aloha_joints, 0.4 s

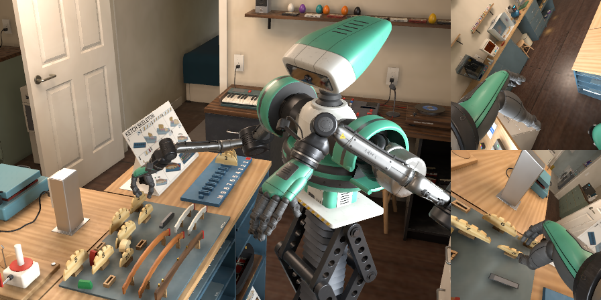R joints -9 44 12 102 16 -74 51, 414 -516 130, -1 -1 -100, 66 -75 0, 27, tips 15 26 124, 24 68 125, 6 68 125, -10 40 66, -21 39 59. L joints 50 88 -15 128 83 -93 46, 370 335 486, -1 0 -100, -99 -16 1, 96, tips 15 12 123, 21 -106 124, 4 -106 125, -12 -107 122, -28 -104 102. Torso joints 444. Base. Camera 864 1127 1074, -39 -82 -42, -90 43 -1
[0.875, 1.538, -0.269, 2.231, 1.450, -1.630, 0.796, 1.00, 0.015, 0.012, 0.123, 0.021, -0.106, 0.124, 0.004, -0.106, 0.125, -0.012, -0.107, 0.122, -0.028, -0.104, 0.102, -0.156, 0.761, 0.204, 1.788, 0.287, -1.291, 0.885, 0.29, 0.015, 0.026, 0.124, 0.024, 0.068, 0.125, 0.006, 0.068, 0.125, -0.010, 0.040, 0.066, -0.021, 0.039, 0.059, 0.444, 0.000, 0.000, 0.000]

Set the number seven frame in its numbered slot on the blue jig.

[0.875, 1.538, -0.269, 2.231, 1.450, -1.629, 0.797, 1.00, 0.015, 0.012, 0.123, 0.021, -0.106, 0.124, 0.004, -0.106, 0.125, -0.012, -0.107, 0.122, -0.028, -0.104, 0.102, -0.079, 0.761, 0.142, 1.750, 0.304, -1.269, 0.844, 0.29, 0.015, 0.026, 0.124, 0.024, 0.068, 0.125, 0.006, 0.068, 0.125, -0.010, 0.040, 0.066, -0.021, 0.039, 0.059, 0.444, 0.000, 0.000, 0.001]
